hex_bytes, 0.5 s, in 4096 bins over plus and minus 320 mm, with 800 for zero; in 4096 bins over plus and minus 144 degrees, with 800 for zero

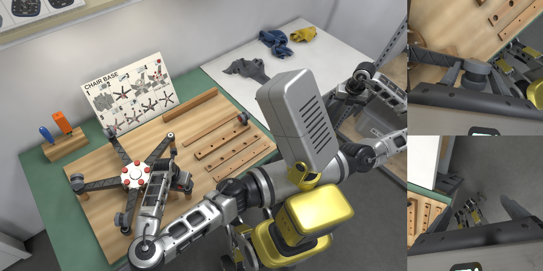R 577 866 748, 0 100 0, 96 0 -29, 110. L -89 971 462, 21 96 19, 94 -15 -30, 64. Base. Camera 1124, 0 81 58, 100 1 0

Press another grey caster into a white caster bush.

80080080080080080000081B7F671B7DE8007F86B3800800800
